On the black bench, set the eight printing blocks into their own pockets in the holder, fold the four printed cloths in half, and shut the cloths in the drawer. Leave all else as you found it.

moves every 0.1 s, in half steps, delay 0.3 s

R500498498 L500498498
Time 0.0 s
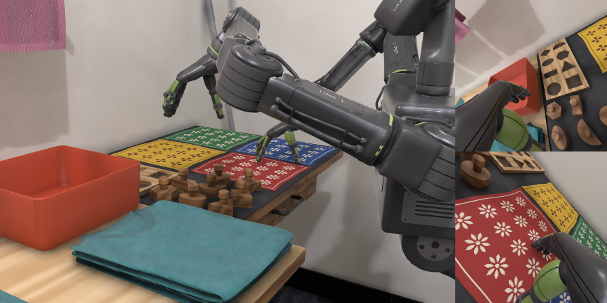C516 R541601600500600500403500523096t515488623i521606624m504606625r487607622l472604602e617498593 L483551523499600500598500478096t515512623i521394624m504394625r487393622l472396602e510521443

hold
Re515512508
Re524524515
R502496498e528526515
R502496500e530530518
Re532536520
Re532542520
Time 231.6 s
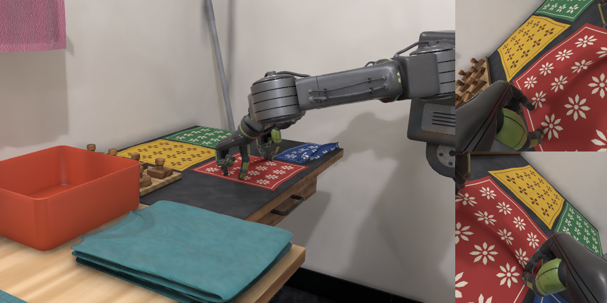C516 R534603614500600500408500539000t515536624i517551623m507545563r490543556l478542551e623544643 L506603570500600501579501439022t515479624i515428626m507456575r490460566l479461560e526536480

L502504496
hold
Lt500501500
Lt500501499
hold
hold
Li500500499
hold
hold
Lt500500501
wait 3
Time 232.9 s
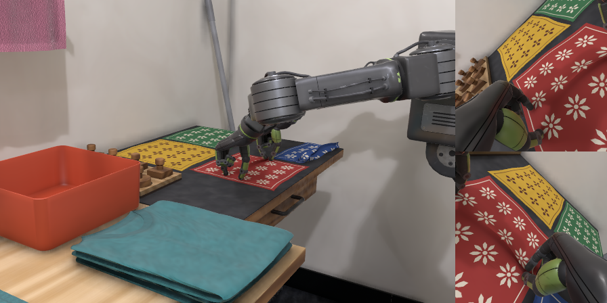C516 R534603614500600499408500539000t515536624i517551623m507545563r490543556l478542551e623544643 L506603570500600501579500439022t515479624i515427625m507456575r490460566l479461560e526536480

Lt501498500i502502501
Lt501497500i503504500
hold
Li502504500
Li502503500
hold
Li502502500
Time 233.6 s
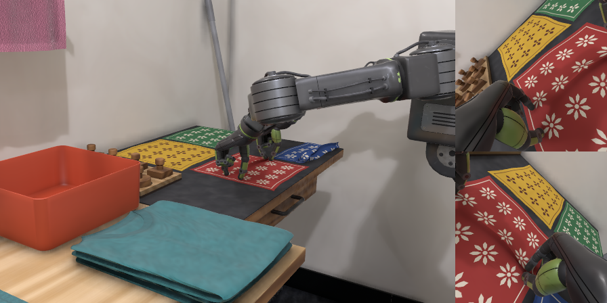C516 R534603614500600500408500539000t515536624i517551623m507545563r490543556l478542551e623544643 L506603570500600500580500439020t516478625i518429625m507456575r490460566l479461560e526536480

L502504500i502502500
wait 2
Lt499494500i496501500
Li495502500
L502506498t500493500
Lt501497499i498504500
Li499505500
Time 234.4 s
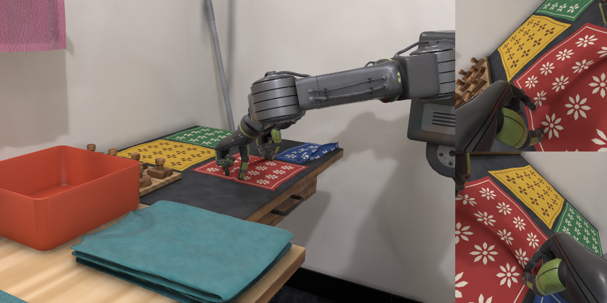C516 R534603614500600500408500539000t515536624i517551623m507545563r490543556l478542551e623544643 L506603570500600501580500439019t515477625i518430626m507456575r490460566l479461560e526536480

Li500506500
Li500507500
Li501507499
L503508494t500499500i500505499
L503510494t500494499i501509497m500500498r500500499l500500499
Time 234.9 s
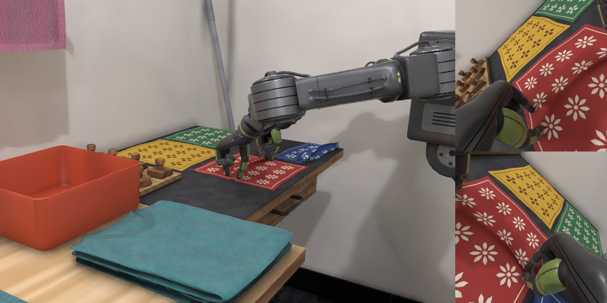C516 R534603614500600499408500539000t515536624i517551623m507545563r490543556l478542551e623544643 L506603571500600501579501439014t515474624i515433626m507456575r490460566l479461560e526536480

Lt501489498i502513496m500500497r500500497l501500497
Lm500500497
Lm500500497r500500497l501499497
Li501506498m500500497r500500497
Lt500498499i500503499m500500497r500500497l500500498
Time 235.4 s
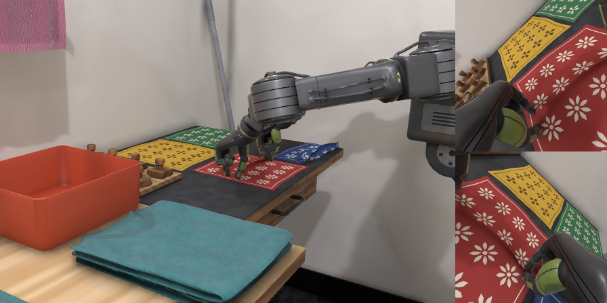C516 R534603614500600499408500539000t515536624i517551623m507545563r490543556l478542551e623544643 L506603571499600501579501439006t515469623i516438625m507456573r490460565l479461558e526536480

Lm500500497r500500497l500500498
Lt500498500i500503500m500500497r500500497l500500498
Lm500500497l500499498
Rt501513496i501493498 Lt500493498i501507498m500500497r500499498l500499498
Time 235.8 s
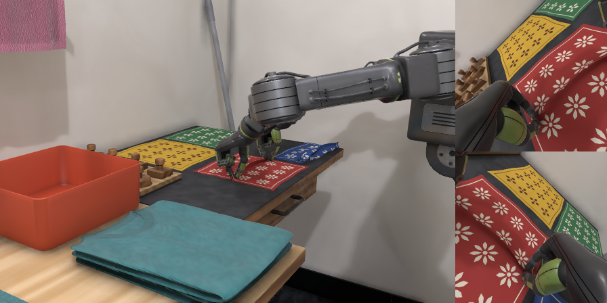C516 R534603614500600500408500539000t515536624i517551623m507545563r490543556l478542551e623544643 L506604570500600500579500439000t516463622i517447623m507456569r490460561l479460555e526536480

Rt502515495i502491497 Lt501489497i502510497m500500497
Rt502516495 Li502510496m500499498r499499498l500499499
Ri502491496 Lt501489497i502511496m500499498l500499499
Lt501488496r500499499
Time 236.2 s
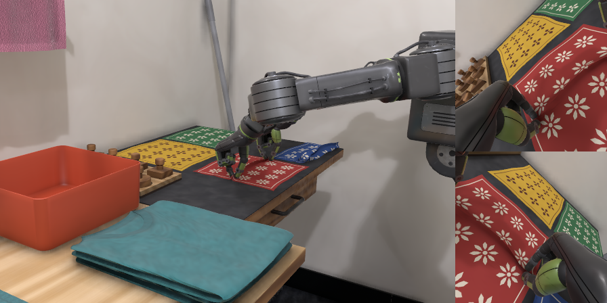C516 R534603614500600500408500539000t515536624i517551623m507545563r490543556l478542551e623544643 L506603570500600500579500439000t516463622i517448623m507456565r490460558l479459553e526536480

R500506502t501517494 L502504498i502512495r500498499
R500504502 L502502498t501487496
hold
R500502502 L502500498
R502498500 L502498498
R502496500i500490495 L502494500i501513495
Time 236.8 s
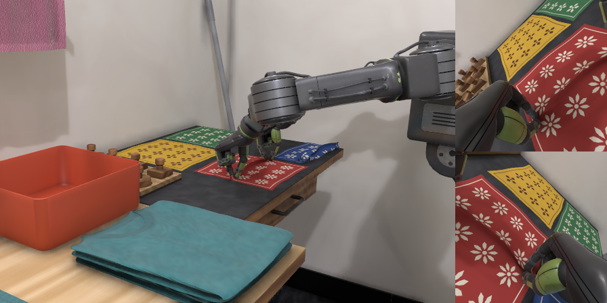C516 R534603614500600500408501539000t516536624i519550623m507545563r490543556l478542551e623544643 L506603570500600500580500439000t516463623i518448624m507455563r490457556l478458551e526536480

R502492500 L502490500
R502488500 L502488498
R502486500i502489496 L502486498t501486495i502513495
R502486500 L502484498
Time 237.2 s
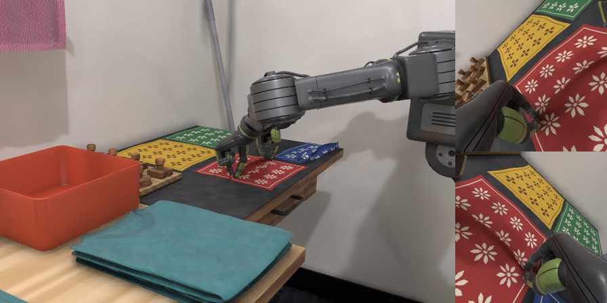C516 R534603615500600500408500540000t515537624i518551623m507545563r490543556l478542551e623543643 L506603570500600500580500439000t516463623i518448624m507455563r490457556l478458551e526536480

R502486500 L502484500t501485495
R502484500i502489495 L502484500i502513494
R502484498t503516495 L502484500
R502486498 L502486500t501484494
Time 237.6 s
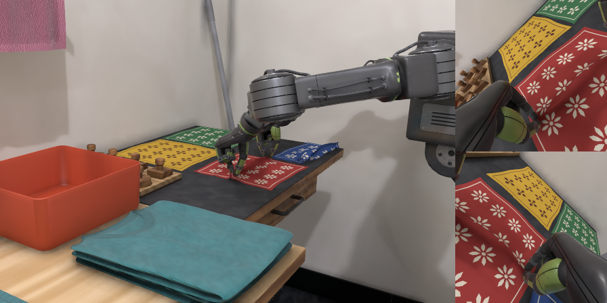C516 R534600615500600500408500540000t514538624i517551624m507545563r490543556l478542551e623542644 L506601570500600500579500439000t516464624i517449624m507455563r490457556l478458551e525534480

Ri502488495
Rt503516494
hold
hold
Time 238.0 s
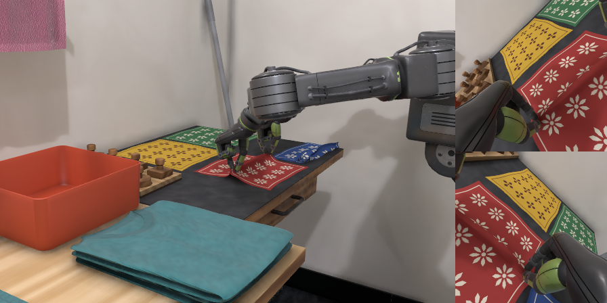C516 R534598615500600500408500540000t514538624i517551624m507545563r490543556l478542551e624541644 L506598570500600500579500439000t516463624i517449624m507455563r490457556l478458551e525533479

R502492500 L502492500
R500482500 L502482500
R500472502 L500472500
R500468502 L498468502
R498466502502500502500 L496464503
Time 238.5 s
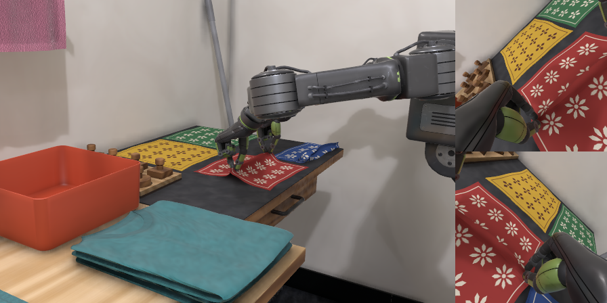C516 R534597615500600500408500540000t514538624i517551624m507545563r490543556l478542551e624541644 L506597570500600500579500439000t516463624i517449624m507455563r490457556l478458551e525533479

R496464503 L498464502
R496462503 L496464502
R496464503e494476501 L496464503500500502500
R494464503 L495462505
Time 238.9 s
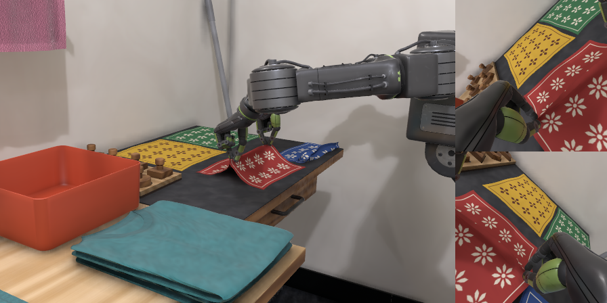C516 R533590615499600501408499540000t514538624i517551624m507545563r490543556l478542551e623538645 L505590571500600500579500439000t516463624i517449624m507455563r490457556l478458551e525530479

R493464505 L495462505
R493464505 L494464503
R493464505500500502500 L493462505
R493462505 L493462505
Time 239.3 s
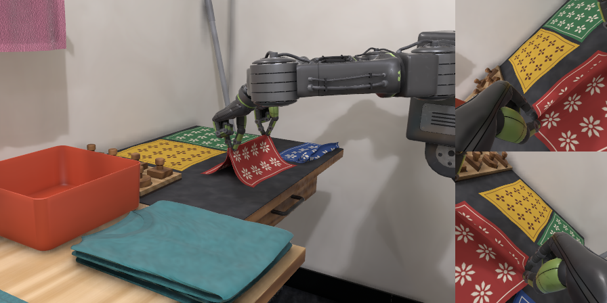C516 R531582616499600501408499540000t514538624i517551624m507545563r490543556l478542551e622534645 L504582571500600500579501439000t516463624i517449624m507455563r490457556l478458551e525527479

R493462507 L493464505500500502500
R493468505 L495468505
R493470505 L495470505
R496476503 L496476503
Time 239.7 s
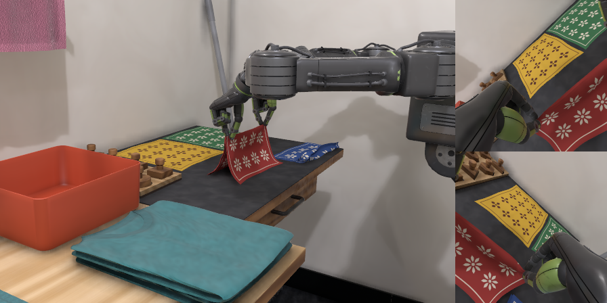C516 R529575617498600500408498540000t514538624i517551624m507545563r490543556l478542551e621530645 L502575572499600500580501439000t516463624i517449624m507455563r490457556l478458551e524523480

R498484502 L498482502i502514494
R500490502
hold
L502498500
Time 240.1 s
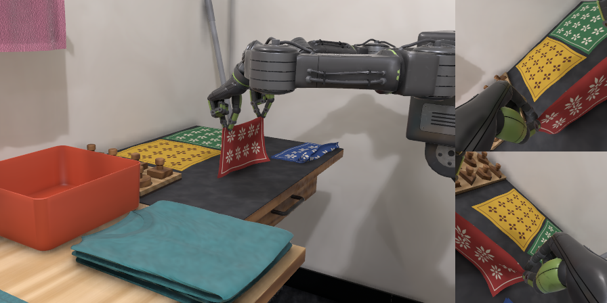C516 R527569618499600500408499540000t514538624i517551624m507545563r490543556l478542551e620527644 L501569573499600500579501439000t516463624i517449624m507455563r490457556l478458551e524521481

hold
hold
hold
hold
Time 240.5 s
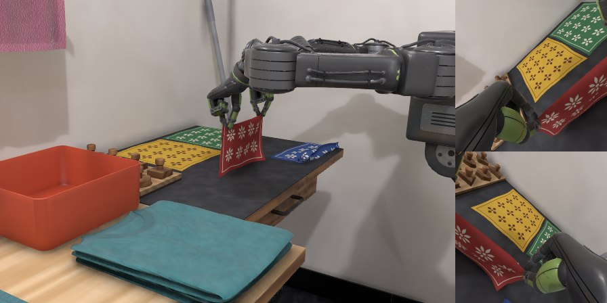C516 R527568618499600500408499540000t514538624i517551624m507545563r490543556l478542551e620527644 L500569573499600500580501439000t516464624i517449624m507455563r490457556l478458551e524521481

hold
hold
hold
hold
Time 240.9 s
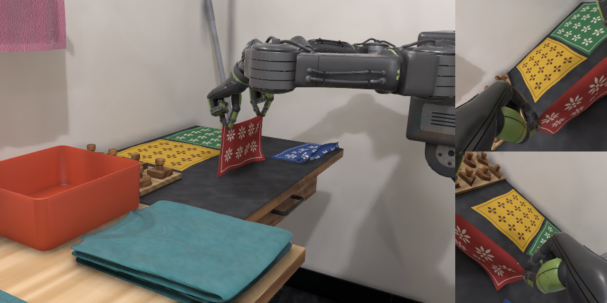C516 R527569618499600500408499540000t514538624i517551624m507545563r490543556l478542551e620527644 L500569573499600500580501439000t516464624i517449624m507455563r490457556l478458551e524521481

hold
hold
hold
R506498497 L506498497
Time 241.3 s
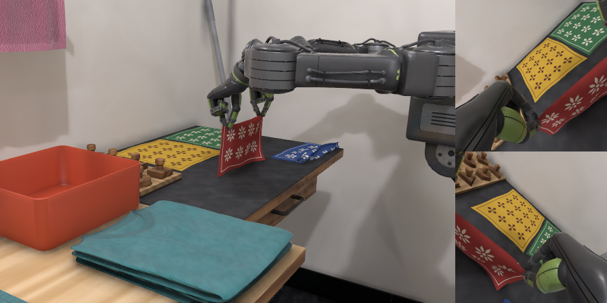C516 R527569618499600500408499540000t514538624i517551624m507545563r490543556l478542551e620527644 L500569573499600500580501439000t516464624i517449624m507455563r490457556l478458551e524521481

R513500491 L513498493
R522500488502500502500 L520500488
R526502487 L524502487502500502500
R526512487e511502507 L528512485
